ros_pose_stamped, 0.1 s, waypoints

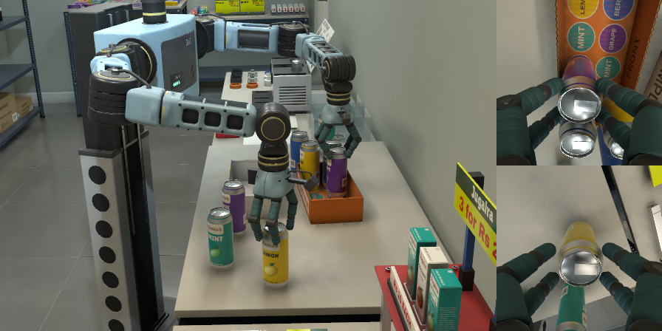R 502 -407 127, 0 0 -100, -13 -99 0, 48, tips 19 -32 130, 19 32 131, -19 32 131, -19 -32 131. L 527 59 130, 0 0 -100, -90 -43 0, 32, tips 19 24 130, 19 -24 130, -19 -24 130, -19 25 130. Base. Camera 849 -1466 699, -33 87 -36, 94 34 -3
right_pose: {position: {x: 0.5024, y: -0.4068, z: 0.1273}, orientation: {x: -0.998, y: 0.065, z: 0.001, w: 0.000}}
right_gripper: {position: 0.0476}
right_thumb: {thumb_x: 0.0190, thumb_y: -0.0319, thumb_z: 0.1305}
right_index: {index_x: 0.0186, index_y: 0.0318, index_z: 0.1310}
right_middle: {middle_x: -0.0186, middle_y: 0.0316, middle_z: 0.1306}
right_ring: {ring_x: -0.0186, ring_y: -0.0317, ring_z: 0.1308}
left_pose: {position: {x: 0.5275, y: 0.0586, z: 0.1295}, orientation: {x: -0.846, y: 0.532, z: -0.001, w: 0.001}}
left_gripper: {position: 0.0320}
left_thumb: {thumb_x: 0.0188, thumb_y: 0.0243, thumb_z: 0.1301}
left_index: {index_x: 0.0186, index_y: -0.0238, index_z: 0.1301}
left_middle: {middle_x: -0.0186, middle_y: -0.0241, middle_z: 0.1300}
left_ring: {ring_x: -0.0186, ring_y: 0.0250, ring_z: 0.1303}
base: {forward: 0.0000, left: 0.0000, turn_left: 0.000}

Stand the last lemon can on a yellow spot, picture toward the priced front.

right_pose: {position: {x: 0.5020, y: -0.4065, z: 0.1273}, orientation: {x: -0.998, y: 0.068, z: 0.000, w: 0.000}}
right_gripper: {position: 0.0397}
right_thumb: {thumb_x: 0.0190, thumb_y: -0.0281, thumb_z: 0.1300}
right_index: {index_x: 0.0186, index_y: 0.0255, index_z: 0.1300}
right_middle: {middle_x: -0.0186, middle_y: 0.0252, middle_z: 0.1297}
right_ring: {ring_x: -0.0186, ring_y: -0.0254, ring_z: 0.1299}
left_pose: {position: {x: 0.5278, y: 0.0585, z: 0.1296}, orientation: {x: -0.849, y: 0.529, z: 0.000, w: -0.001}}
left_gripper: {position: 0.0176}
left_thumb: {thumb_x: 0.0188, thumb_y: 0.0234, thumb_z: 0.1301}
left_index: {index_x: 0.0186, index_y: -0.0219, index_z: 0.1296}
left_middle: {middle_x: -0.0186, middle_y: -0.0222, middle_z: 0.1295}
left_ring: {ring_x: -0.0186, ring_y: 0.0225, ring_z: 0.1298}
base: {forward: 0.0002, left: -0.0003, turn_left: 0.000}
